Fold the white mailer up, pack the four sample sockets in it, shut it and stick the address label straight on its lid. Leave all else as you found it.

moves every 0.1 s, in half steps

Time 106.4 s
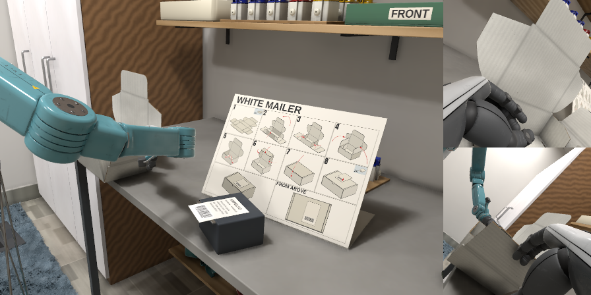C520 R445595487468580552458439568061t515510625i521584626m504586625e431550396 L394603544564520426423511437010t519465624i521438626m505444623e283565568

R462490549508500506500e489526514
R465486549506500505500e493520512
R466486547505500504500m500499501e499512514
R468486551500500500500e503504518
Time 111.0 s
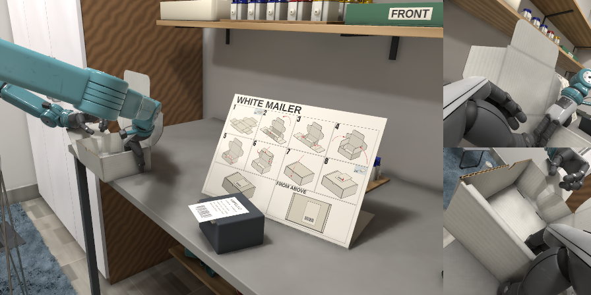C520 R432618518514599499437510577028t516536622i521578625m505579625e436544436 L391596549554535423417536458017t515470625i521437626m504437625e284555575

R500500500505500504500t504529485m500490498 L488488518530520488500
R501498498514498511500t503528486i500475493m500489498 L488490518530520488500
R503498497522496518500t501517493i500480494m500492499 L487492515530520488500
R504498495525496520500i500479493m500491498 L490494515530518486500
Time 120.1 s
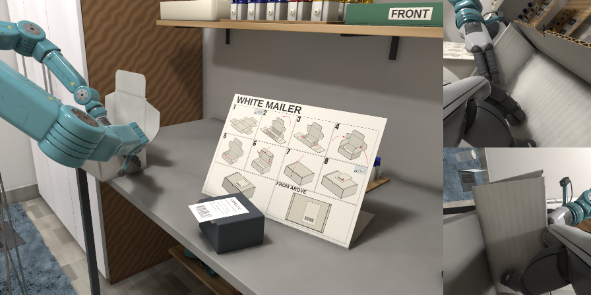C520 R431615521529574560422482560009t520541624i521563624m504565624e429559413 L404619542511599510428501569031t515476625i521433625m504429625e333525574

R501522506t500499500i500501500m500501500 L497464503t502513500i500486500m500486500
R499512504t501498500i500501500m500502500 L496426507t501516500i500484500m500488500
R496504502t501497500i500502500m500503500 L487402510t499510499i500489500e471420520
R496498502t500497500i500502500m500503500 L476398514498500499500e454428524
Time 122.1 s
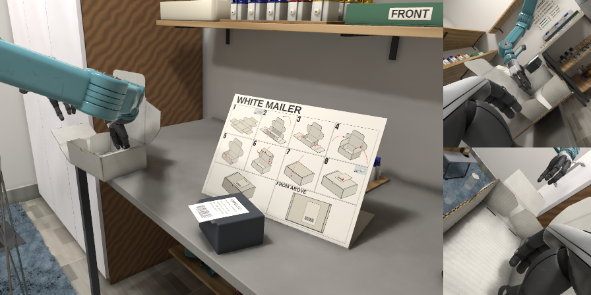C520 R418609530509599510436499577031t515525624i521570625m504570625e435544439 L350595586537588472429547553060t516491625i521416625m504416625e267526582

R501592498 L491566508497500500500
R500566500 L500568500
R500542500 L500564497500500500500
R500520500 L500542497
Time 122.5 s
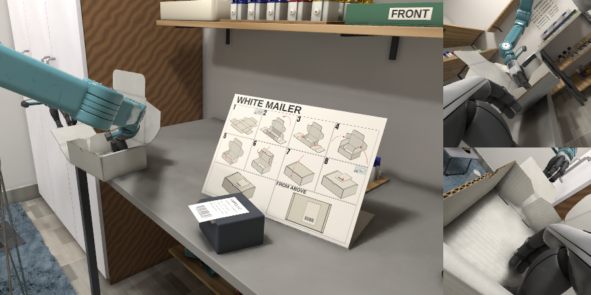C520 R418619531510599510436498577032t515523624i521570625m504570625e431550441 L350608585538588471430547553060t516491625i521416625m504416625e272533582

hold
Rt500502500
R501520496t501510498i500495499m500497499
Rt501517496i499490498m500494498
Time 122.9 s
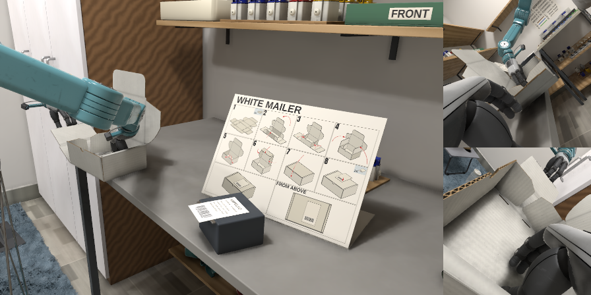C520 R418619530510599510436499577029t515524624i521568625m504568625e431550441 L350609585538588471430547553060t516491625i521416625m504416625e273534582

Rt502521494i499488497m500494498
Rt501519495 L503502503
Rt501507499i500498500m500500501 L503502505
Rt499484505i501512504m500506502
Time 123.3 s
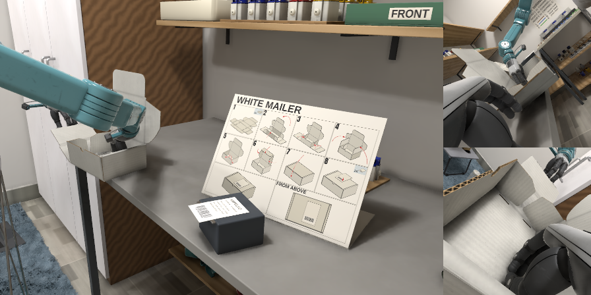C520 R417620531509599511436498577005t516541620i520557621m504564624e431551441 L350609586538588472430547553060t516491625i521416625m504416625e273535582

Ri501515505
R502514494t499481504i502517505
Rt499481503i502517503
Rt499482503i502517503
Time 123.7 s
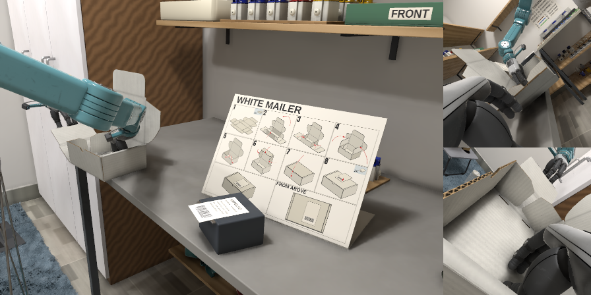C520 R418619531509599511436497577024t515529623i521565624m504569625e431551441 L350609586538588472430547553060t516491625i521416625m504416625e273535582

Rt500484502i501517502 L502496488500496500500
Rt500485502i501514502 L501488467498492499500
L508478455497490495500
Ri500510502 L520470460494494492500
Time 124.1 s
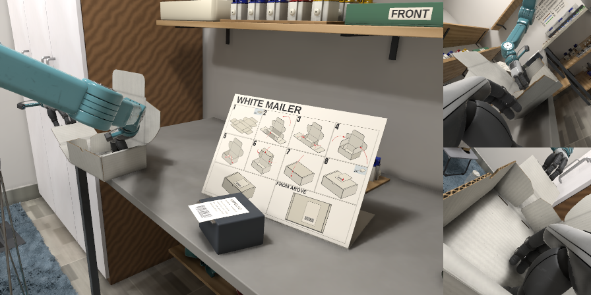C520 R417619531509599511436497577033t514523624i522573626m504569625e431550441 L351605580541587473428550548059t516491625i521416625m504417625e268532581

L532466464492500491500e500490503
Rt502490501i500507501 L536468465492502491500
Rt502492501 L540474463495502491500
Rt502493501i500506501 L542482462494502492500m501498501
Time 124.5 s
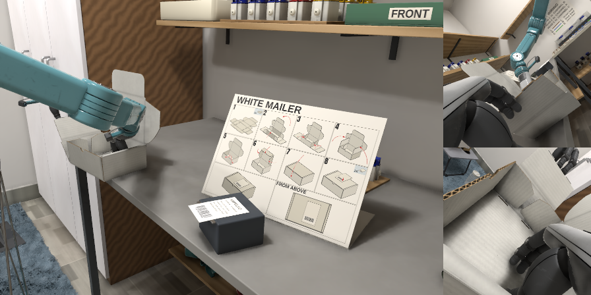C520 R417619531509599511436497577036t514521625i521573626m504569625e431550441 L358597573549582468432558545060t516491625i521416625m504415625e268531582

Rt503494501i500505501 L544488459494502492500
Rt503495501 L546490457494502492500
Rt503496501i500504501 L549484462494500492500m500501500
Rt503496501i500503500 L546484466497500495500m500501500
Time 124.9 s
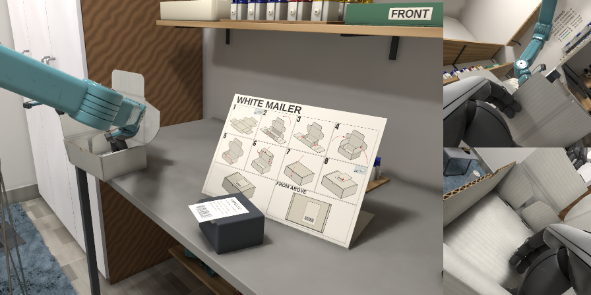C520 R417619531509599511436497577036t514521625i521573626m504569625e431550441 L368594564553577464436564543060t516491625i521416625m504415626e271533582

Rt503497501 L546486466
Rt504498501i500502500 L549486465502500501500
Ri500501500 L552490465503500505500
Rt504499500i500499500 L552494468505500509500
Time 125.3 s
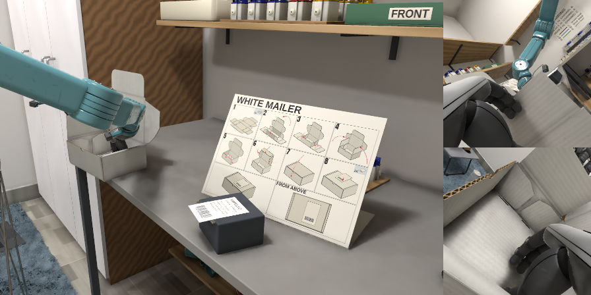C520 R417619531510599511436498577035t514521625i521573626m504569625e431550441 L377592557551579465435562544060t516491625i521416625m504416626e277534583

L552502468510500513500
Rt504500500i500498500 L554510466512500517500
L549520468515500523500
Rt505502500i499497500 L543532473518500528500i500497501
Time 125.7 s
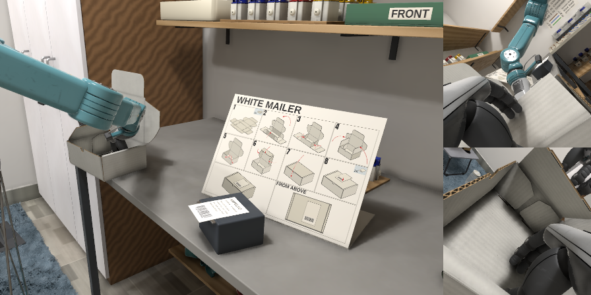C520 R417619531510599511436498577036t514521625i522573626m504569625e431550441 L387595551540588473427548549059t516491625i521417625m504416626e289531585

Rt505503500 L534536484521500531500
Ri499496499 L525536495523502532500
Rt505504500i499495499 L520532504523504532500
Rt505504500 L521528509523508532500
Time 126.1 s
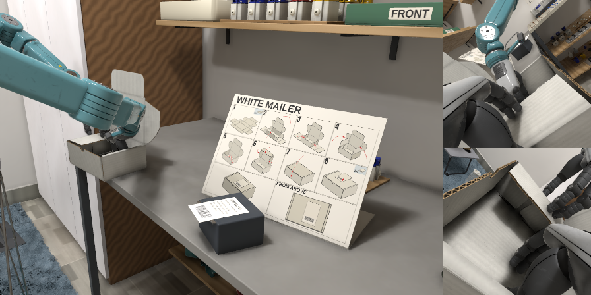C520 R418619531510599510436498577032t515522624i520569625m504569625e431550441 L391602550519597487421523557061t516491625i521415626m505415626e308519585

Rt505504500i500497500 L521524512524512530500i500501500m499500500
L521524512526512529500
Rt505504500 L520532511528512523500
R499520494499500502500i501498500 L516542508530508514500
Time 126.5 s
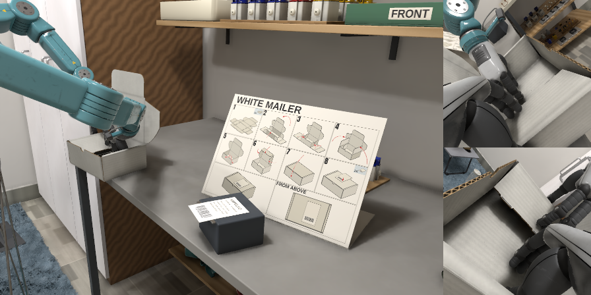C520 R418619531510599510436498577032t515522625i521569625m504569625e431550441 L394607553501600505424497565060t516491625i521415626m504415625e328507578

Rt504505500 L511546506528506507500e549496468
L505530504516504503500m500501500e523504485
Rt504506500 L502512501e505504497
Li500500499e501498498
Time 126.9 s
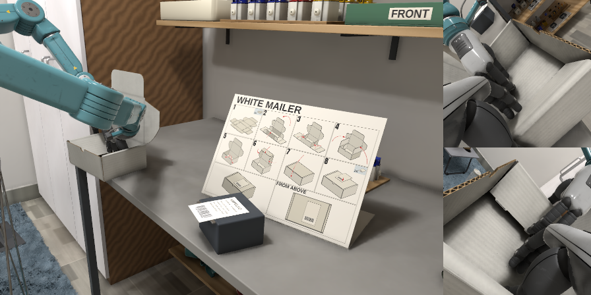C520 R418619531510599510436499577032t516523625i521569626m504569625e431550442 L395612554499599514426490566060t516491625i521415626m504416625e334508574

hold
Ri500499500
Rt503506499 Li500501500
L502508501t499495500
L500516500
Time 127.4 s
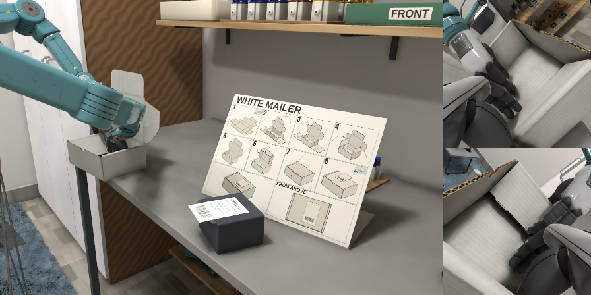C520 R418619531510599510436499577031t516523625i521569626m504569625e431550442 L395612554499599514426490566059t515490625i521416625m504416625e334508573

Rt503507499 L499522502
L496522505t501494499i500505500m500503499
L496518507i500506500
L496516507t501495500i500506500m500503500
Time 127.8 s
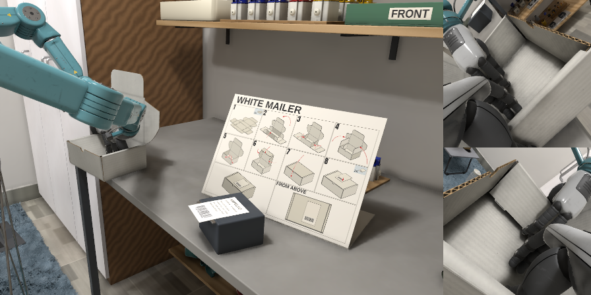C520 R418619531510599510436499577031t516523625i521569626m504569625e431550442 L394616554499599514426490566051t515484624i521419625m504418625e334511574

L498514506t500495500i500506500m500503500
Rt503508498 L496510505t500494500m500503500
Ri500499499 L495508506t500494499i500504500m500504500
L495506506t500494499i500505500m500504500
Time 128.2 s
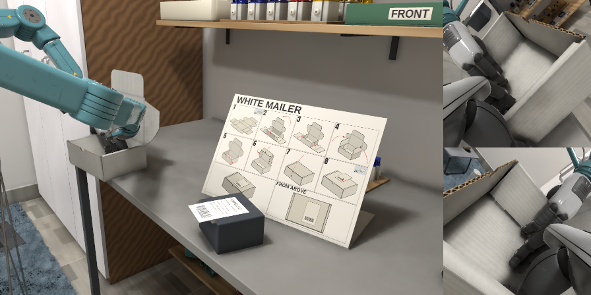C520 R418619531510599510436498577028t516526624i521568625m504569625e431550441 L393618555499599514426490566042t515480624i521424625m504422625e333513575

R499520494t502505499 L495504506t500494499i500506499m500504500
Rt502504499 L495502506t500496500
Rt501503500i500499500 L496502507t500496500i500506499m500503500
Ri500499501 L496500507t500496500i500506500m500503500
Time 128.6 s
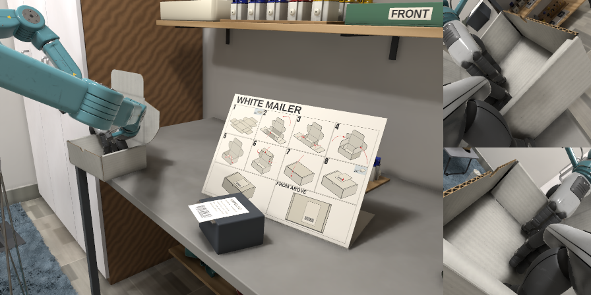C520 R418619531510599510436498577028t516527623i521569625m504569625e431550441 L392618556499599514426490566033t515475623i521427625m504426625e332513575

Rt501502500 L498500506t500495499m500503500
Rt501501501 Lt500495499i499506499m500503500
L499502504t500495499i499508499m500504500
Lt500495499m500504499
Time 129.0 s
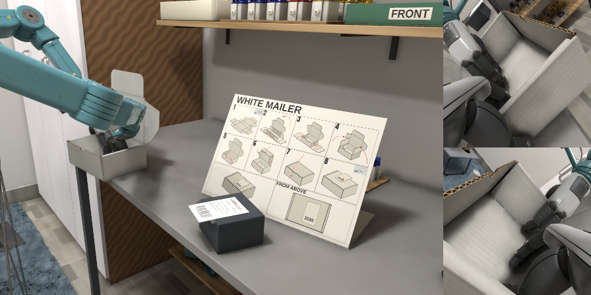C520 R418619531510599511436498577027t516527624i521568625m504569625e431550441 L392618556499599514426490566029t515472623i521428625m504428625e332513575

Rt501500500i501501500 Lt501493499i500509499m500505499
Lt501492498i500510498m500505499
Rt501499500 Lt501491498i500511498m501505499
Lt501489497m501506498
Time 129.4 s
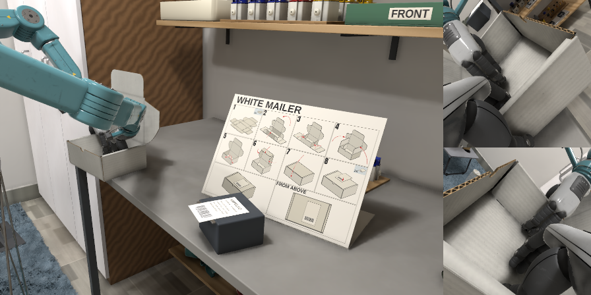C520 R418619531510599510436498577028t516527624i521569625m504569625e431550441 L392618556499599514426490566026t516471623i521429625m504429625e332513576

Rt500498501 L497502503495500493500t501488497i499512497
L496500505486502483500
Rt500497501i501501501 L496498505478504477500t501486496i499513497m500506499
L498498506476504475500t502485496i500513497m500506499
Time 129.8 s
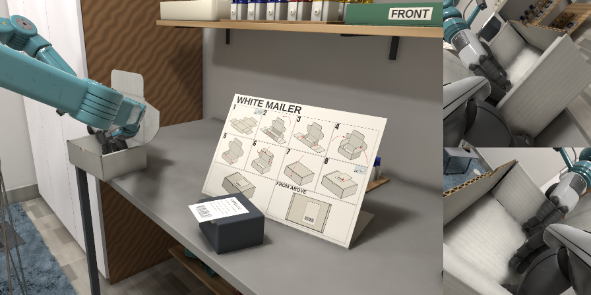C520 R418619531510599510436498577028t516526624i521568625m504569625e431550442 L392618556511599503427506568024t515470623i521431625m504431625e322520581

Rt499497501 L498498506484502482500t502484495i500513496m500506498
Rt499497501i500503501 L499500504t502483495i500514496m500507498
Lt502483495i499515496
Ri500504500 Lt502482494m500507498
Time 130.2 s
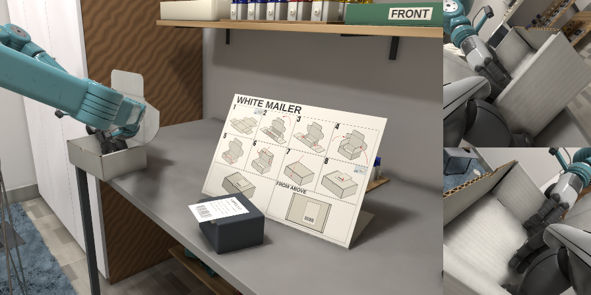C520 R418619531510599510436498577028t516526624i521568625m504569625e431550442 L391618557517599499427513568018t515468623i521435625m504434624e314527583

Rt499496500 Lt502480493i499514496m500506498
hold
Rt499495501i501504501 Lt503479492i500514495m500506498
Lt503478491i500514495m500506498
